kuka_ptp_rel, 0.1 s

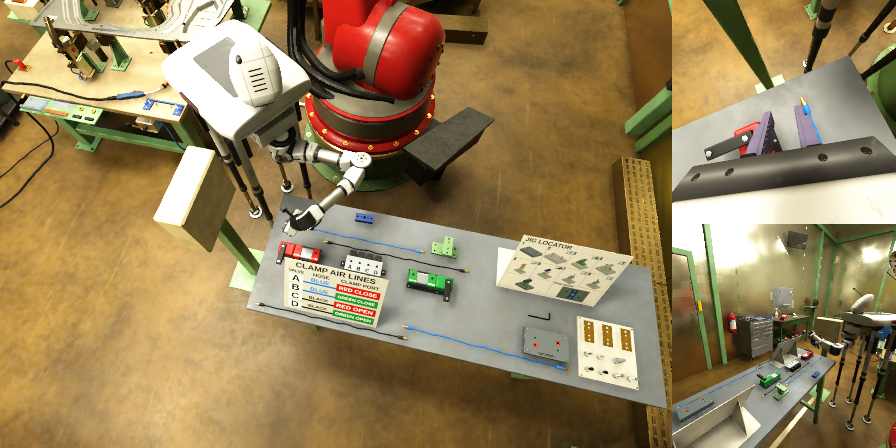R joints -35 92 83 123 50 85 69, 476 -213 140, -55 -16 -82, -37 93 6, 30. Torso joints 591. Base. Camera 1109 -469 1615, -30 26 -92, 69 73 -2

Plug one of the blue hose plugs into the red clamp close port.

PTP_REL {A1 -4.22, A2 -2.53, A3 2.33, A4 2.12, A5 1.23, A6 -1.69, A7 0.41}
